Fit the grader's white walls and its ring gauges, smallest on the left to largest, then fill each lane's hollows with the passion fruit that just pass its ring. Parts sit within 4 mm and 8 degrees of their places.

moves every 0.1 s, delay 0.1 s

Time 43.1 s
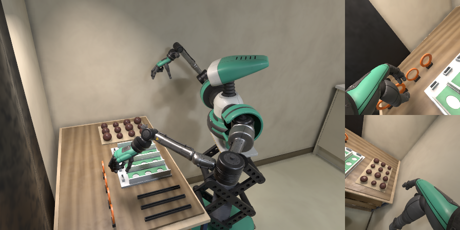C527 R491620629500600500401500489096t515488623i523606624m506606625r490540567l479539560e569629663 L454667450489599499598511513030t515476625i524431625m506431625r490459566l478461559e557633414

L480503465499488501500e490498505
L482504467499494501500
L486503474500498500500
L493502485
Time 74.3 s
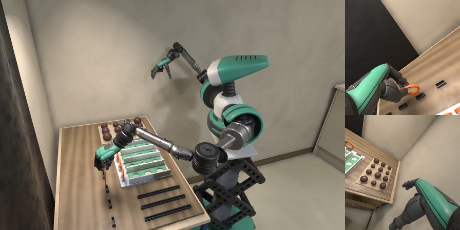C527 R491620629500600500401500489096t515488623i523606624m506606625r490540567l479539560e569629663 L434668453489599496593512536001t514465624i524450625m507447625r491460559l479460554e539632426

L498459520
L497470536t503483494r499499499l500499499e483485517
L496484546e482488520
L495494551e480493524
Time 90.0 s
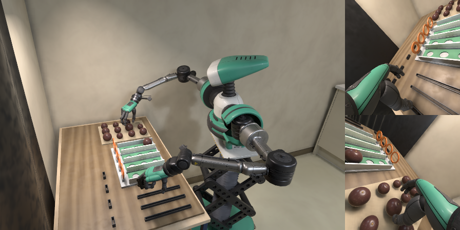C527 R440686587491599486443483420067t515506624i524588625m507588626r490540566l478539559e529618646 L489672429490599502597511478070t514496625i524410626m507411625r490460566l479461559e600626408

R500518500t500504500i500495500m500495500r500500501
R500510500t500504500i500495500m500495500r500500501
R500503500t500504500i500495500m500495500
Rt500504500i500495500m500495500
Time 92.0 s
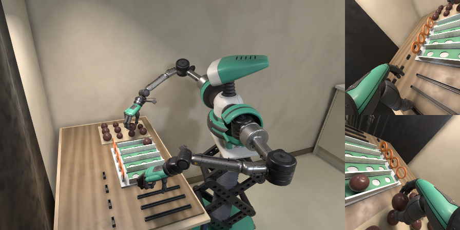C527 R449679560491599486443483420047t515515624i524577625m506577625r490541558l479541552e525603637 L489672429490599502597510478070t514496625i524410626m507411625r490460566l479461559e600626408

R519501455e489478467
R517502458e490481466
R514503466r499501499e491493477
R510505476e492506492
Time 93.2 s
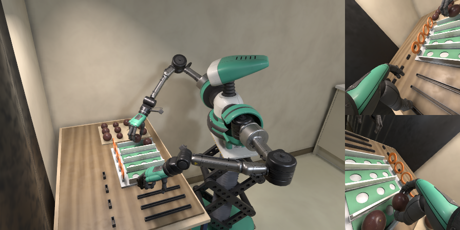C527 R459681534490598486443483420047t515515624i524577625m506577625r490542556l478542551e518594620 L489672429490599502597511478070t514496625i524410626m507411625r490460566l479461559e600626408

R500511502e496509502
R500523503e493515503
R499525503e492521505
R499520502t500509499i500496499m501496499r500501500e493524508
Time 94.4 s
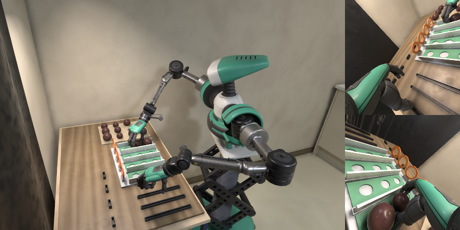C527 R459692535490599486442483420055t515511624i524581625m506581626r490542557l478542551e514604623 L489672429490599502597511478070t514496625i524410626m507411625r490460566l479461559e600626408

R500497501t500499500i500502500m500502500r500499505l501498506
R497488502t500495500i500506500m500506500e503497503
R492477503r500500502l500500502e506497509
R479472508r500500502l500500502e504508513
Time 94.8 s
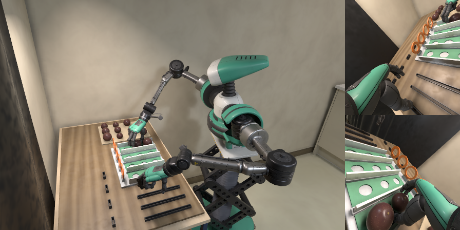C527 R459691535490599486442483420060t515509624i524584625m506584625r490540562l478540557e515604623 L489672429490599502597511478070t514496625i524410626m507411625r490460566l479461559e600626408

R465472514r500500502e501517513
R457479519r500500502
R452485520500499500500r500500502l501499501
R449492520e489518489
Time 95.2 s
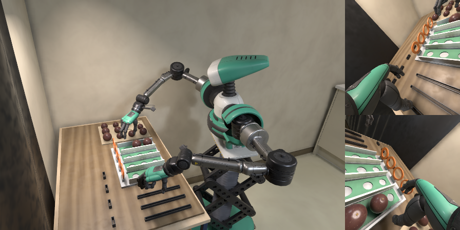C527 R445679541490599486442483420070t515504624i524589625m506589625r490540565l478540559e516610628 L489672429490599502597511478070t514496625i524410626m507411625r490460566l479461559e600626408

R449499520e487507478
R454501518e486501472
R471499512e492499481
R489499505e498497492
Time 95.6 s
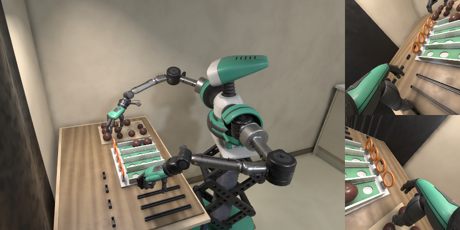C527 R426677549491599486443483420070t515504624i524589625m506589625r490540566l479539560e510614620 L489672429490599502597511478070t515496625i524410626m507411625r490460566l479461559e600626408

hold
hold
hold
R512497505
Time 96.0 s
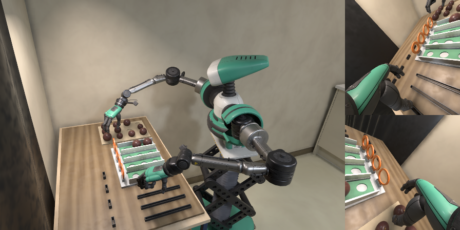C527 R421677551490599486443483420070t515504624i524589625m506589625r490540566l479539560e509614617 L489672429490599502597511478070t515496625i524410626m507411625r490460566l479461559e600626408

R526494511
R538491517
R545490520
R548489521500499500500
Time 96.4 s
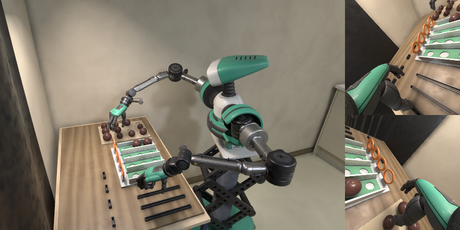C527 R431675555489598486443483420070t515504624i524589625m506589625r490540566l479539560e515608627 L489673429490599502597511478070t514496625i524410626m507411625r490460566l479461559e600626408

R549489521
R549490521e538486532
R549490521e540490530
R549489521e542497530
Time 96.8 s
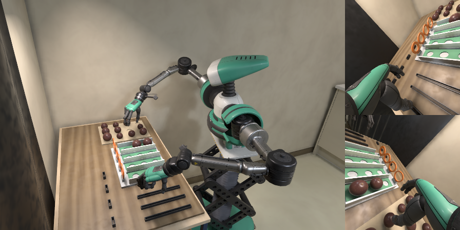C527 R452671564489598486443482420070t515504624i524589625m506589625r490540566l479539560e531601642 L489672429490599502597511478070t514496625i524410626m507411625r490460566l479461559e600626408

R547489521e543505529
R539492517501499498500
R528495512
R514497507
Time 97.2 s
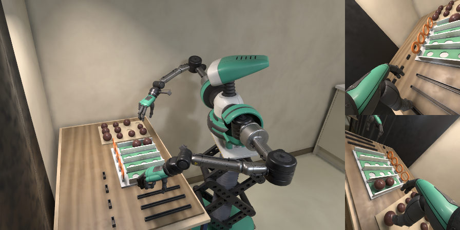C527 R472667571489598485443482420070t515504624i524589625m506589625r490540566l479539560e549603653 L489672429490599502597511478070t514496625i524410626m507411625r490460566l479461559e600626408

R504499503
hold
R500500500500500500500
hold
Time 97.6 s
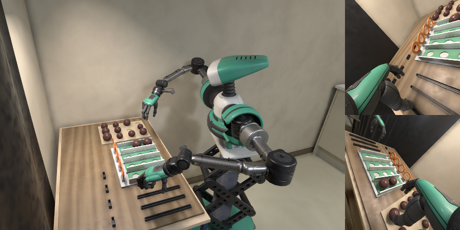C527 R475666573490599486444483419070t515504624i524589625m506589625r490540566l479539560e553605656 L489672429490599502597511478070t514496625i524410626m507411625r490460566l479461559e600626408

hold
R499499501
R499499503
R498498508500501500500
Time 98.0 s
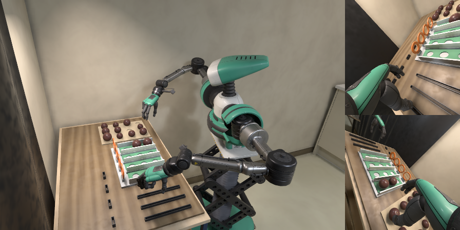C527 R476666573490598486444483419070t515504624i524589625m506589625r490540566l479539560e553606656 L489672429490599502597511478070t515496625i524410626m507411625r490460566l479461559e600626408

R496497514500503501500
R494496520500504501500
R494497524500505501500
R494499525499506501500
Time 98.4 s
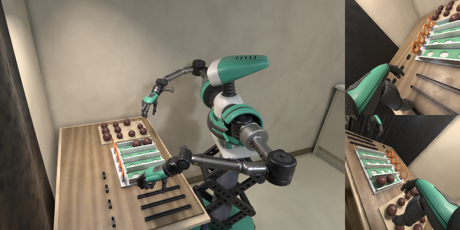C527 R474665577489598486441482421070t515504624i524589625m506589625r490540566l479539560e556610658 L489672429490599502597511478070t515496625i524410626m507411625r490460566l479461559e600626408

R494501522499505500500
R494503516499504499500e504546504
R494505508498502499500e496551498
R494507498e490550493
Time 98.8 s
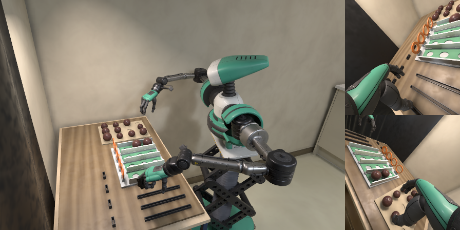C527 R472665587487598485436481426070t515504624i524589625m506589625r490540566l479539560e560628662 L489672429490599502597511478070t514496625i524410626m507411625r490460566l479461559e600626408

R494505488500498499500e483546488
R494504480500497498500e476541483
R493500474501496499500e473533480
R494499472502495500500e472526479
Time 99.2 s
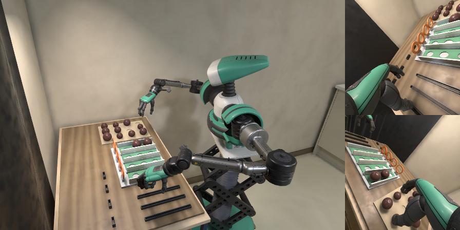C527 R469667585489598483436480426070t515504624i524589625m506589625r490540566l479539560e553648657 L489672429490599502597511478070t514496625i524410626m507411625r490460566l479461559e600626408

R496496473502495501500e475519480
R498495476502495501500e479513482
R499495482e484508486
R499498490501498500500
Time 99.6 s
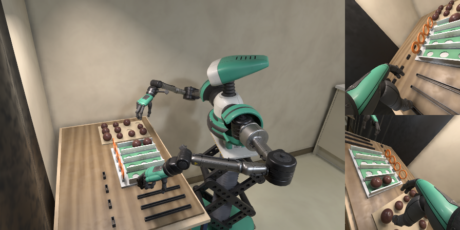C527 R466666572491598485442483420070t515504624i524589625m506589625r490540566l479539560e542657648 L489672429490599502597511478070t514496625i524410626m507411625r490460566l479461559e600626408

R500499496
hold
hold
hold
hold
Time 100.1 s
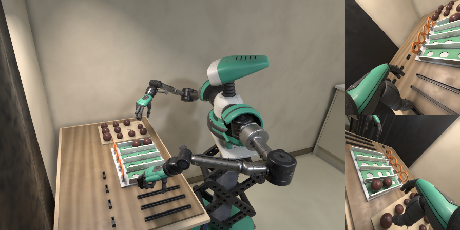C527 R466666569491599486444483419070t515504624i524589625m506589625r490540566l479539560e539658646 L489672429490599502597511478070t514496625i524410626m507411625r490460566l479461559e600626408

R488500497
R476500494
R465500490500500501500
R457499488500501501500
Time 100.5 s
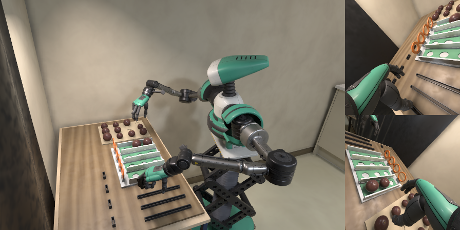C527 R459666568491599486444483419070t515504624i524589625m506589625r490540566l479539560e535659643 L489672429490599502597511478070t514496625i524410626m507411625r490460566l479461559e600626408

R453499487
R453499486
R453500487
R454503487
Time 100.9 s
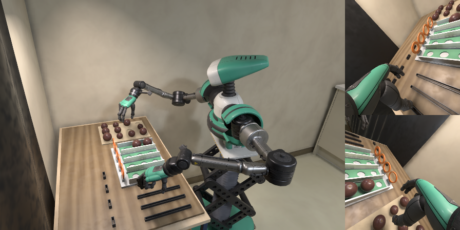C527 R439666562491599486443483419070t515504624i524589625m506589625r490540566l479539560e522658630 L489672429490599502597511478070t514496625i524410626m507411625r490460566l479461559e600626408

R457508488500501502500
R460514489
R464519491
R469522492
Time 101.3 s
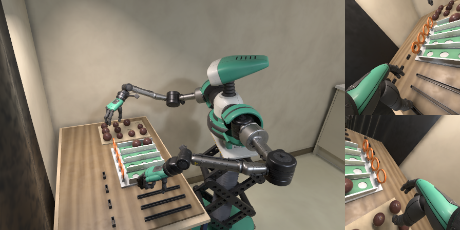C527 R423669558490599486443483419070t515504624i524589625m506589625r490540566l479539560e512654615 L489672429490599502597511478070t514496625i524410626m507411625r490460566l479461559e600626408

R475521493
R481517495
R490509498
R497503500
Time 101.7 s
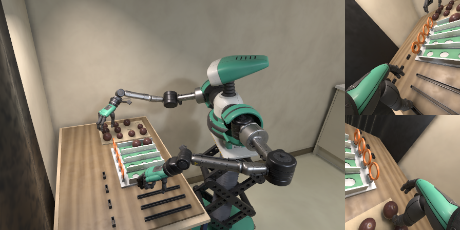C527 R411678555490599486443483420070t515504624i524589625m506589625r490540566l479539560e507650604 L489672429490599502597511478070t514496625i524410626m507411625r490460566l479461559e600626408

hold
hold
hold
R500510500
R500520501t500504500i500497500m500497500
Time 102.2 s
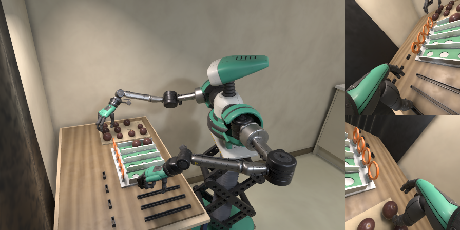C527 R411678555489598486443483420070t515504624i524589625m506589625r490540566l479539560e507649603 L489672429490599502597511478070t514496625i524410626m507411625r490460566l479461559e600626408

R500526501i500498500m500499500l500500499
R499525501499501499500t501509500i500496500m500496499r500500498l500500498
R500522500t500504500i500496500m500496500r500500501l500500499
R500518500t500505500i500495500m500495500r500500501
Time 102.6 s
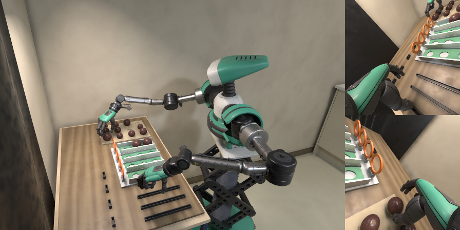C527 R410687555489598486443483420065t515508624i524587625m506588625r490540566l479539560e508653602 L489672429490599502597511478070t515496625i524410626m507411625r490460566l479461559e600626408

R500510500t500499500i500495500m500495500r500500501l500500501
Ri500495500m501495500
Ri500495500m501495500
Ri500495500m500495500
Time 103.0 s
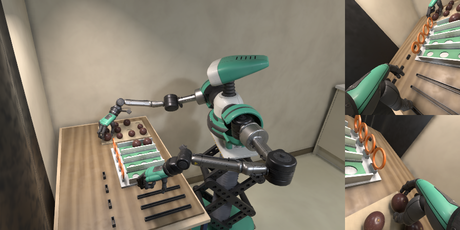C527 R410693556490598486442482420056t515511624i524581625m506582625r490540566l479539559e508654601 L489672429490599502597511478070t514496625i524410626m507411625r490460566l479461559e600626408

Ri500495500m500495500
Ri500495500m500495500
Rt500503500i499500500m500499500
Rt500509500i499499500m500499500r500500499l501500499
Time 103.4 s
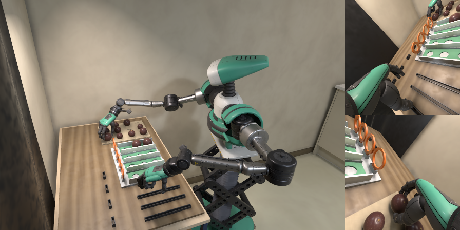C527 R410693555490598486442482420052t515509624i524575625m506575625r490540566l478539560e508654601 L489672429490599502597511478070t514496625i524410626m507411625r490460566l479461559e600626408

R500498500t501514499i499497499m500498499r500500497l501500497
R500486500t501513499i500495499m500496498
R501471500t500513499i500493499m500493498r500500497l501500497
R504458499i500492499r500500497l501501497
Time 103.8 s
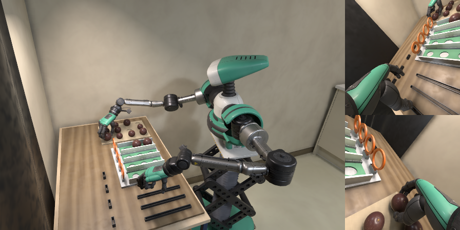C527 R410691555490598486442482420049t515512624i523576625m506576625r490540564l479539557e508654602 L489672429490599502597511478070t515496625i524410626m507411625r490460566l479461559e600626408

R508453495r500500497
R521463484t501512499r500500497l500500498e503499514
R534479473i499494499r500500497l500500498e508511518
R541493468500499500500
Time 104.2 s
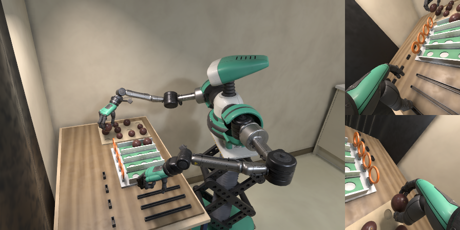C527 R415674552489598486442482420047t515512624i524575625m507575625r490540561l479540554e508651606 L489672429490599502597511478070t514496625i524410626m507411625r490460566l479461559e600626408

R542498466
R543500465r500501498l500501499
R542503467
R534513473
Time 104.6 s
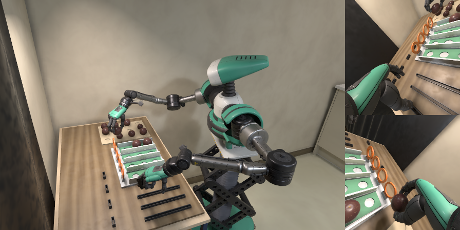C527 R432672537489598486443482420047t515512624i524575625m507575625r490540558l479540552e513659611 L489672429490599502597511478070t515496625i524410626m507411625r490460566l479461559e600626408

R524525481r499501499l500501499
R513530489
R505530496
R501527499m499495499r500502499
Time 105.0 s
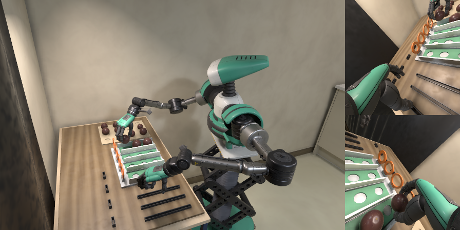C527 R443681528489598486443482420047t515512624i524575625m507575625r490541557l478541551e517665612 L489672429490599502597511478070t514496625i524410626m507411625r490460566l479461559e600626408

R500523500t501509499i500496499m499496499r500501499
R500514500t500503500i500499500m500499500r500499500
R500506500t500499500i500501500m501500500
Rt500499500i500501500m501501500
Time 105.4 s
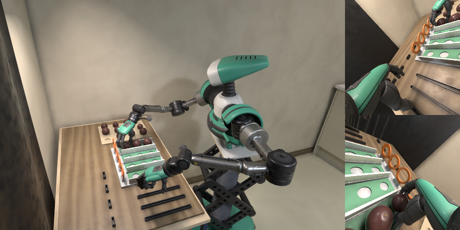C527 R444691528490598485443482420048t515512624i524575625m506575625r490542556l478541551e519669612 L489672429490599502597511478070t514496625i524410626m507411625r490460566l479461559e600626408

Rt500498500i500502500m500502500
Rt500498500i500502500m500503500
Rt500496500i500506500m500506500r500500501l500499501
Rt500498500i500506500m500506500r500500504
